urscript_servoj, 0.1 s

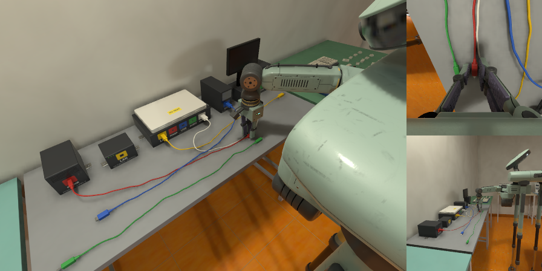R joints 93 105 -80 130 105 -91 135, 546 -172 31, -1 -8 -100, 99 -11 -1, 19. Torso joints 562. Base. Camera 136 326 591, 62 -41 -67, -60 -80 -6
servoj([1.6174, 1.8326, -1.3991, 2.2631, 1.8264, -1.5928, 2.3482])
rq_move(214)
set_torso([0.562])
set_base([0.000, 0.000, 0.0000])

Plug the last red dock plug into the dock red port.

servoj([1.6156, 1.8286, -1.4173, 2.2664, 1.8111, -1.5812, 2.3498])
rq_move(226)
set_torso([0.561])
set_base([0.000, 0.000, -0.0001])
